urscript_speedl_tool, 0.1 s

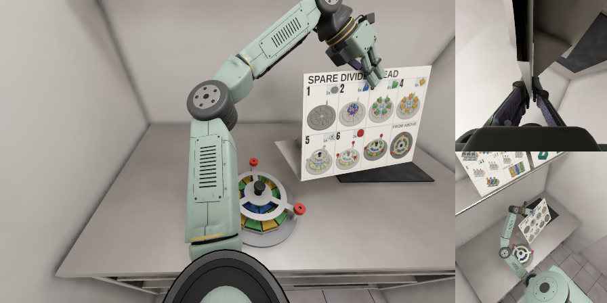R 412 140 455, 77 60 -21, -16 51 85, 3. Base. Camera 509, 0 68 73, 100 0 0

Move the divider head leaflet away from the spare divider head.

speedl(in_tool([0.004, -0.135, 0.111, 0.09, 0.07, 0.08]), a=5)
rq_move(255)
set_base([0.000, 0.000, 0.00])
